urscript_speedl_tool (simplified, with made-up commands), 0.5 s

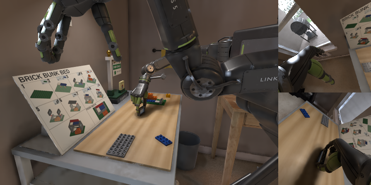R 11 307 774, -1 100 -1, -49 -2 -87, 37, tips 15 10 124, 15 82 125, 7 43 69, -10 40 61, -21 39 55. L -101 11 300, 0 100 0, 100 0 9, 96, tips 15 12 123, 21 -106 124, 4 -106 125, -13 -107 122, -28 -104 102. Base. Camera 348, 0 27 96, 100 0 0

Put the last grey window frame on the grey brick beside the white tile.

right: speedl(in_tool([0.027, -0.168, -0.077, 0.00, 0.00, -0.13]), a=5)
right: rq_move(195)
right: set_thumb([0.000, 0.000, 0.000])
right: set_index([0.000, 0.000, 0.000])
right: set_middle([0.000, 0.000, -0.009])
right: set_ring([0.000, 0.000, -0.005])
right: set_little([-0.001, 0.002, -0.005])
left: speedl(in_tool([0.000, 0.001, 0.000, 0.00, 0.00, 0.00]), a=5)
left: rq_move(0)
left: set_thumb([0.000, 0.000, 0.000])
left: set_index([0.000, 0.000, 0.000])
left: set_middle([0.000, 0.000, 0.000])
left: set_ring([0.000, 0.000, 0.000])
left: set_little([0.000, 0.000, 0.000])
set_base([0.000, 0.000, 0.000])
